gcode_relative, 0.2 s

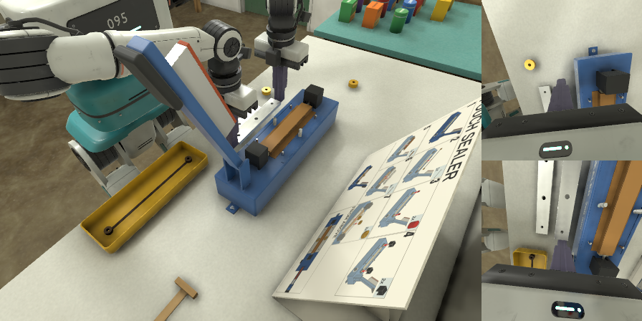R 411 54 857, 0 -1 -100, 100 7 0, 0. L 393 267 857, 0 1 -100, 100 8 0, 0. Camera 804 -300 1385, -48 46 -75, 74 67 -6

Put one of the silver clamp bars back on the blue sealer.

T1 G91 G1 X11.2 Y0.1 Z39.2 A0.0 B0.0 C0.0 S0.8
T2 G91 G1 X11.7 Y-0.2 Z39.9 A0.0 B0.0 C0.0 S2.0
